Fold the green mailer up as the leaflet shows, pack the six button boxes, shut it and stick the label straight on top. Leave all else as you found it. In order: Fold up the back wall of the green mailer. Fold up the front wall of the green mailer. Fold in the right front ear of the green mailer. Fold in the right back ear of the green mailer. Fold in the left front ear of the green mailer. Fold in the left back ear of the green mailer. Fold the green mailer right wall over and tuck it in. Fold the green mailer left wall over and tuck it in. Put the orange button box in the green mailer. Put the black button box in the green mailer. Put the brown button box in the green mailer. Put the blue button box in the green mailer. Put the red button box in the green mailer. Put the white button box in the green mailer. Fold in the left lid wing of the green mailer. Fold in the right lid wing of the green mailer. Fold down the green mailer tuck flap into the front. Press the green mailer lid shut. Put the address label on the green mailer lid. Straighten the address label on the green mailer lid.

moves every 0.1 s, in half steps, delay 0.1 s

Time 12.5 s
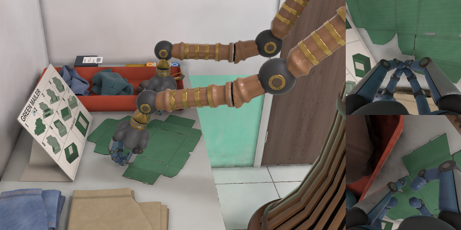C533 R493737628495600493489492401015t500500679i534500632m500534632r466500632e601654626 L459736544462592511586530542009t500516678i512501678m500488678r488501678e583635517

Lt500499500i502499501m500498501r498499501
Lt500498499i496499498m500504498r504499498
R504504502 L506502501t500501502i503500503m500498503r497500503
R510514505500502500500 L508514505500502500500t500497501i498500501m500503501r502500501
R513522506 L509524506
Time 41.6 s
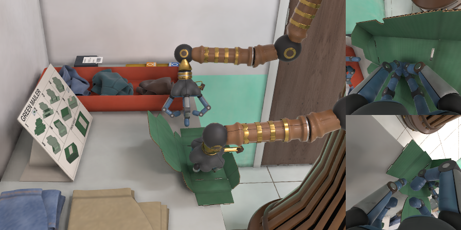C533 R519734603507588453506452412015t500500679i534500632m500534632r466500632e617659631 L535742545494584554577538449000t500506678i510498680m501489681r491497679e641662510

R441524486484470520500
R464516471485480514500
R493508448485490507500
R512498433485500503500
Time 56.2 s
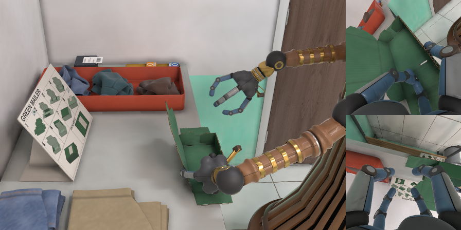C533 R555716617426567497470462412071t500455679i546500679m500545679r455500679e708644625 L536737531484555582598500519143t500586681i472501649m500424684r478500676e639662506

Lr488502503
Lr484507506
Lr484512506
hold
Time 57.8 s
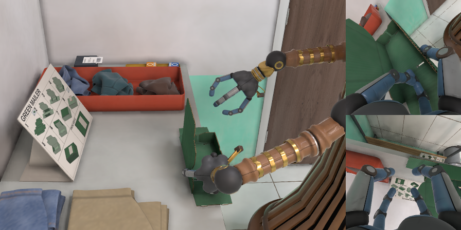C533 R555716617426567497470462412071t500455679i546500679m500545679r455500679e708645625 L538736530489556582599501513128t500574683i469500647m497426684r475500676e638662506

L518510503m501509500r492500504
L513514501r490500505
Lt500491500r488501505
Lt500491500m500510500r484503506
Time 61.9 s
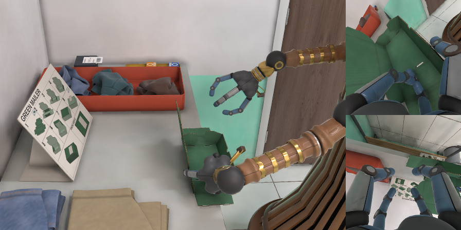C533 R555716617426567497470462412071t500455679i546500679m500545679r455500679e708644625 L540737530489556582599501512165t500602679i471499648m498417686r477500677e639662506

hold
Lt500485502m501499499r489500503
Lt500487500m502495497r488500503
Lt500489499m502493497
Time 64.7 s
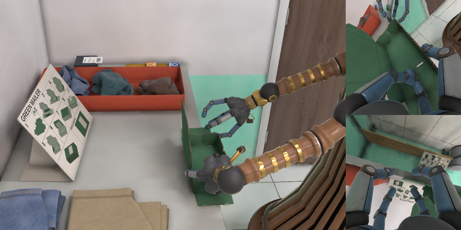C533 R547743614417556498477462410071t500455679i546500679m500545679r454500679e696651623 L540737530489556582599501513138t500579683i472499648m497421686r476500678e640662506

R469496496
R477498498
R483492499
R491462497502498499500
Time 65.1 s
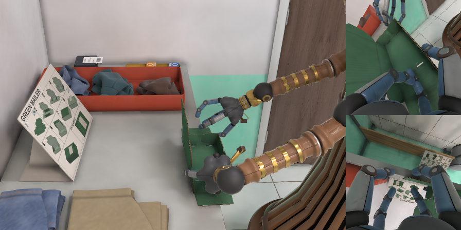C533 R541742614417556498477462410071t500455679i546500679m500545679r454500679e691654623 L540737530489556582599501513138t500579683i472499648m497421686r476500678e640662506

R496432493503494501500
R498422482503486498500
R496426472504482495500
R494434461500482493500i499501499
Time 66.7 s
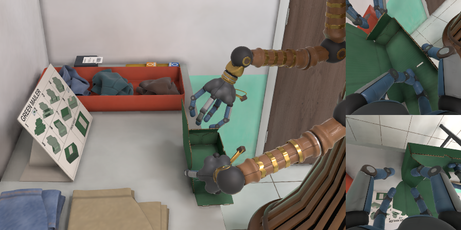C533 R536718584455588482459462417071t500455679i542499678m500546679r454500679e667661631 L540737530489556582599501513138t500579683i472499648m496421686r476500678e640662506

R499522484497512481500i505504501
R499524487499510479500i506503502
R499528491499508479500i507502502
R499528491497508481500i507501502
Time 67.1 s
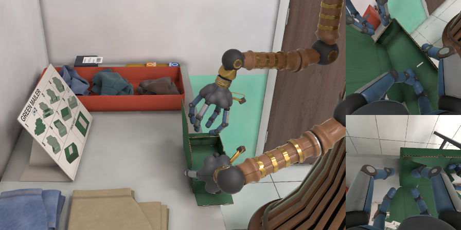C533 R536723581468593484447468422071t500455679i542502678m500546679r454500679e657663629 L540737530489556582599501512138t500579683i472499648m497421686r476500678e640662506

R499530491499508479500i508500502
R497536495498502475500i508499502
R494538499498498471500i506498502
R496522500499498479500i505497502
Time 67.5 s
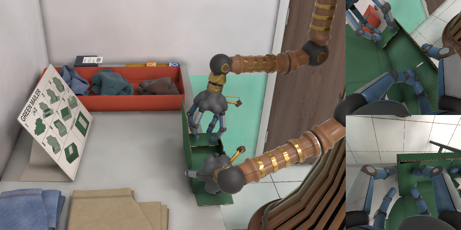C533 R537730579482597484440476424071t500455679i546503679m500546679r454500679e647663627 L540737530489556582599501512138t500579683i472499648m497421686r476500678e640662506

Ri503496501
Ri501496501
Ri500496500
R501502502502500499500t500503500i496497500m500497500r503500500
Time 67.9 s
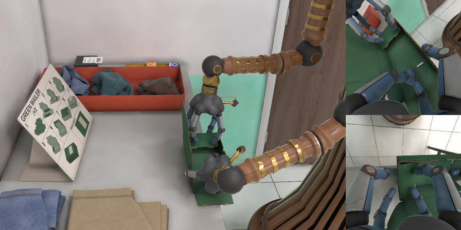C533 R536733579491598483438481424071t500455679i550502680m500546679r454500679e641663626 L540737530489556582599501512138t500579683i472499648m497421686r476500678e640662506

R498508501510500489500t500509500i489498499m500491500r508500500
R497514502519498481500t500511500i485498499m500488500r512500500
R496520500523498488500t500506500i485498499m500495500r506500500
R501524497522500498500t500504500i493499499m500499500r505500500
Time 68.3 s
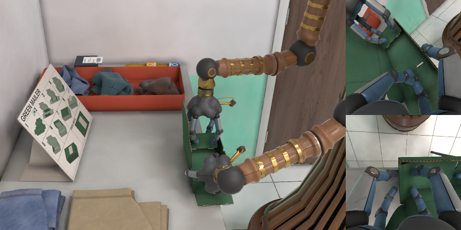C533 R536735580500600492438493422055t500464679i540500680m500538679r463500679e634663625 L540737530489556582599501512138t500579683i472499648m497421686r477500678e640662506

R503526501t500503499i496500498m500496498r503500498
R502522503t500505498i494499497m500492497r507500497
R502514503
Ri496499498
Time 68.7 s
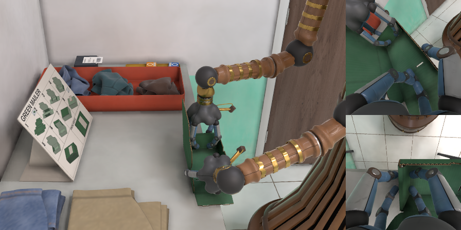C533 R536740580500600499437500422046t500468678i534501678m500534678r468500677e630662623 L540737530489556582599501512138t500579683i472499648m497421686r477500678e640662506

Rt500501499
Rt500502499i496500498m500495498r502500499
Rt500502499i495500498m500494498r503500499
R499500503t500503499i495500498m500494497r504500498
R499502506i494499498m499494497r505500498
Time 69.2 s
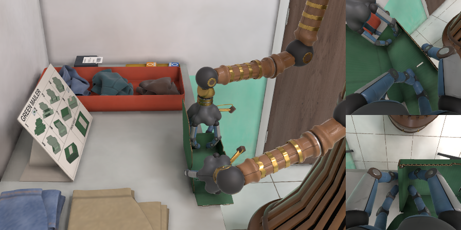C533 R536741580500600499437499422040t500471676i531501676m501530677r471500676e631662623 L540737530489556582599501512138t500579683i472499648m497421686r477500678e640662506

R500502507502500499500t500503499m499493497r505500498
R501502509t500503499i492499497m498492497r506500498
R501504509t500503498i491499496m498491496r506500497
R501506509t500503498i490499496m498490496r506501497
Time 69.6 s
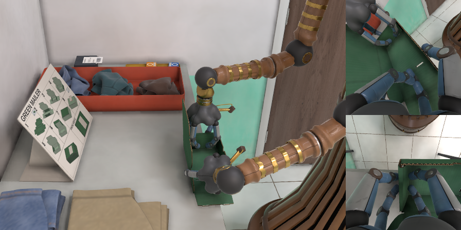C533 R536741580500600499438500422037t500474676i531502676m502530676r475499675e630662623 L540737530489556582599501512138t500579683i472499648m497421686r477500678e640662506

R501508509t500503498i489498495m498489495r506501497
R503510508t500504499i488498495m498488495r507501497
Rt500504498i488497494m497487494r508501496
R503508508t500505498i487497494m497486494r509501496
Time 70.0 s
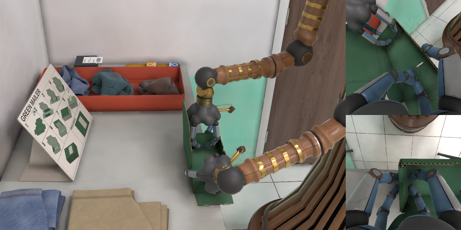C533 R536741580500600499438499422034t500475675i530503676m503529675r476499674e630662623 L540737530489556582599501512138t500579683i472499648m497421686r477500678e640662506

Rt500505497i486497493m497485493r509501495
Rt500505497i485497493r510501495
Rt500506497i484497492m497484492r511501494
Rt500506497i483497492m496483492r512501494
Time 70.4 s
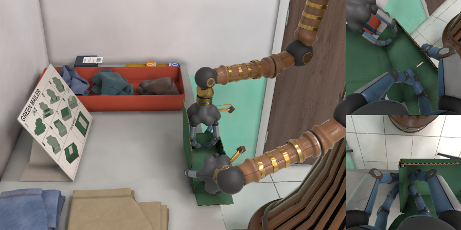C533 R536741580500600499438499422032t500476674i528503675m504528675r477499673e630662623 L540737530489556582599501512138t500579683i472499648m497421686r477500678e640662506

Rt500507496m496483491r512501493
Ri486497493r512501494
Rt500506497m497487493r511501494
Ri489498494m498488493r511501494
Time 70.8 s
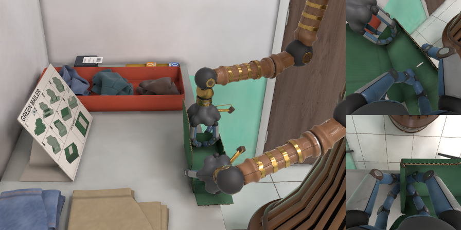C533 R536742581500600499438500422021t500480672i520502672m502520672r481499671e630662624 L540737530490556582599501512138t500579683i472499648m497421686r477500678e640662506

Rt500508497i486498493m499485493r514501493
Rt500509496i486498493m499485492r515501492
Rt500510496i486498493m499485493r516501492
Rt500510495r516502491
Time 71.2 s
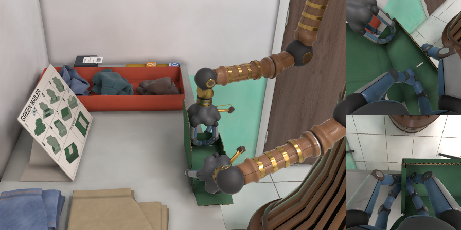C533 R536742581500600500437500422012t500483671i515502670m503515670r485498670e630662624 L540737530490556582599501512138t500579683i472499648m497421686r477500678e640662506

Rt500508496i490498495m498489495r513502493
Rt500503498i496499497m499496497r505501497
Rt500499499i500500499m500500499r499500499
Rt500498499i501500499m500501499r498500499
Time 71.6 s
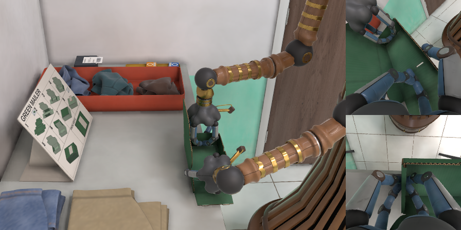C533 R536742582500600500437500422012t500483672i516502671m503515671r485498671e630662624 L540737530490556582599501512138t500579683i472499648m497421686r477500678e639662506

Rt500498500i502500500m500502500r498501500
Rt500498500i502500500m500502500r498501500
Rt500498500i502499500m499503500r498501500
Rt500498500i502499500r498501500
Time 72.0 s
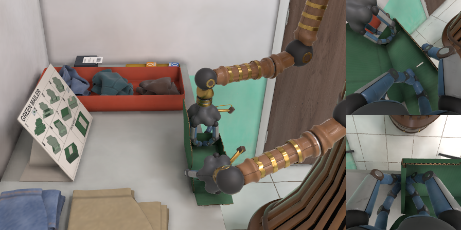C533 R536742581500600500438500422018t500480672i518503671m503517671r482497671e630662623 L540737530490556582599501512138t500579683i472499648m497421686r477500678e639662506

Rr498501500
hold
Ri499500500
Ri499500500
R500496500m500499500r501500500
R499466498498500501500
R498434494493500500500
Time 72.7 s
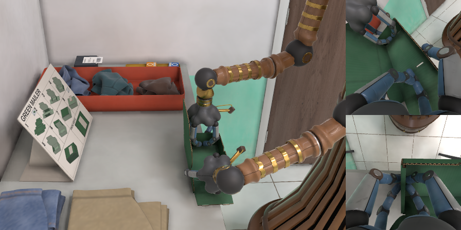C533 R536742581500600500438500422021t500479672i519502671m502519671r480498671e630662623 L540737530490556582599501512138t500579683i472499648m497421686r477500678e640662506

R498424489485500498500
R499432487479500497500t500501500
R499452487473500496500
R500472486472500497500i501500500m500502500r502502499
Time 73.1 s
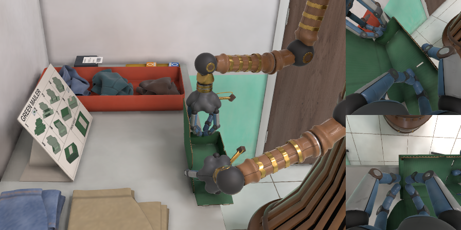C533 R535727579501599490437493422021t500478673i518502671m502518671r479496672e632662624 L540737530490556582599501512137t500579683i472499648m497422686r477500678e639662506

R500488493480500499500t500494503i508499504m499508504r493502504
Rt500490505i511499506m498512506r489502506
Rt500489505i512498506m498512506r488502506
R502500499t500492503i509499504m499509504r491501504
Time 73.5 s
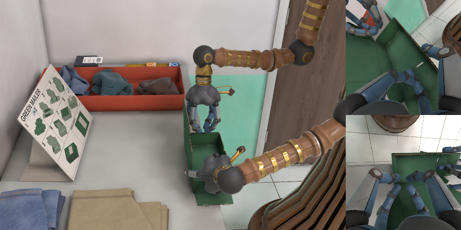C533 R535723577502597476437483424026t500476674i522502673m502522673r478499673e633662625 L540737530489556582599501512137t500579683i472499648m497422686r477500678e640662506

Rt500496502i506499503
Rm500503502r497500502
R502500496494500499500t500503501i498500501m500498501r502500501
R504502488482500497500i496500501r503500501
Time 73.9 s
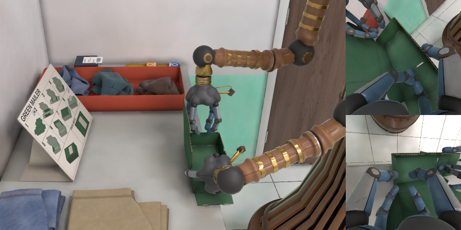C533 R535723577502597476437483424046t500467678i533500678m500533678r467500678e633662625 L540737530489556582599501512137t500579683i472499648m497422686r477500678e640662506

R504506481472500497500t500504500i495500500m500495500r505500500
R501514480469500496500t500505500i495500500m500495500r505500500
R502522485473500498500i494500500m500495500r505500500
R502528489480500499500t500504500i495500500m500495500r505500500
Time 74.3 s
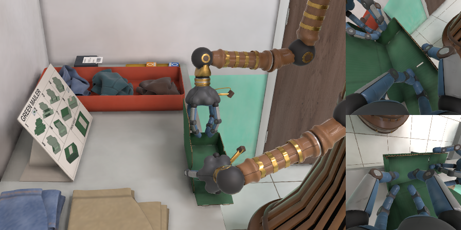C533 R536724573505592462437473427040t500470679i530500679m500530679r470500679e633663626 L540737530489556582599501512137t500579683i472499648m497422686r477500678e640662506

R503530493488500500500t500505500i494500500m500495500r505500500
R501526497i494500499m500495500r505500500
R501522502t500505500i494500499m500495500r504499500
R501524502t500505500i494500500m500495500r503497501
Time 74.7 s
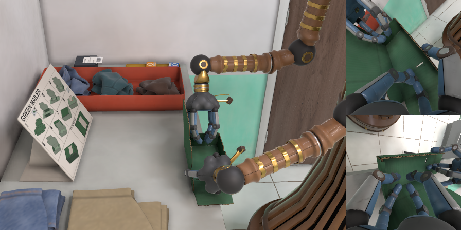C533 R536731570505587450437464431027t500477679i523500679m500523679r480503678e634663627 L540737530489556582599501512137t500579683i472499648m497422686r477500678e640662506

R502528503t500503501m500495500r502497501
R502532503t500502502i495500500m500495500r501496502
R502532503t500501502i494500500m500494500r502496502
R503532505t500500503i494500500m500494500r501495502
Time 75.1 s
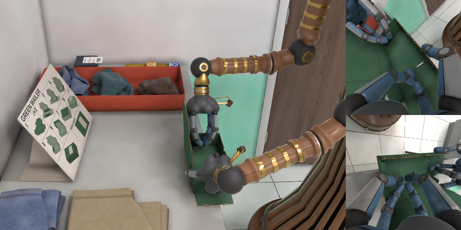C533 R536733570505587452437465431013t500487677i517500679m500519679r486505677e633662626 L540737530489556582599501512137t500579683i472499648m497421686r477500678e639662506

R503532505t500500502i494500499m499493499r502495501
Rt500501502i493499499m499492499r503495501
R504528507492500498500t500502502i492499499m498491498r504495501
Rm498490497
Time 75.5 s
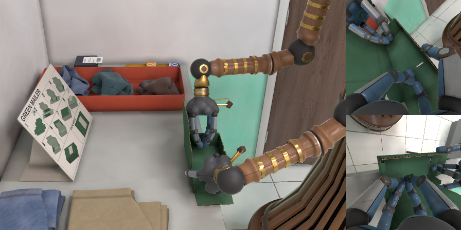C533 R536734569505589454437467430004t500492677i513501680m502516681r490505679e633662626 L540737530489556582599501512137t500579683i472499648m497421686r477500678e639662506

Rt500508495i481499489m498478488r516495491
R504514507t500515490i471498481m498468481r526495483
R504500507t500520486i464498475m498462474r532495477
R504486507t500528479i454498462m498452461r543495464
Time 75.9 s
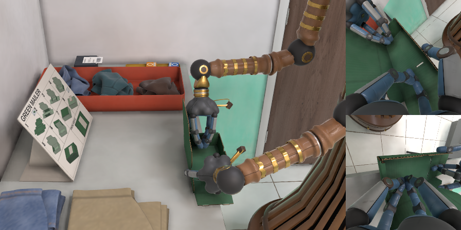C533 R536735569505588453436467431000t500495678i511502681m502514682r492505680e633662626 L540737530489556582599501512137t500579683i472499648m497421686r477500678e639662506

R503474505
R504476488m497453462
R506498461502498499500i455499463r542495465
R506524446505498497500t500527480m497454463
